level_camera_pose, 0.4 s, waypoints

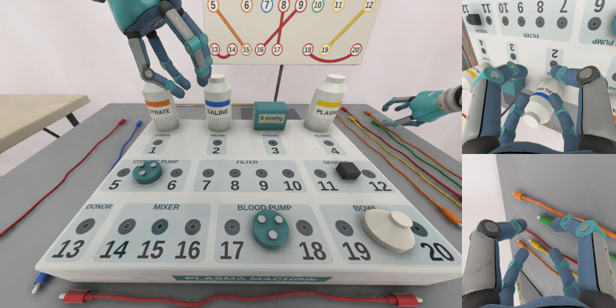R 532 236 465, -2 67 75, -69 53 -49, 44, tips 0 -29 123, 29 0 123, 0 29 123, -29 0 123. L -61 71 257, 44 90 -1, -64 30 -70, 42, tips 0 28 123, 27 0 123, 0 -27 123, -27 0 123. Base. Head 0 41. Camera 1052, 0 66 75, 100 0 0
R633559366498567575431553451044t500500500i500500500m500500500r500500500 L485518314544590499436530430042t500500500i500500500m500500500r500500500 B500500500 E500500

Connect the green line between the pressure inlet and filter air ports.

R633563371500567574431553451035t500505500i496500500m500496500r504500500
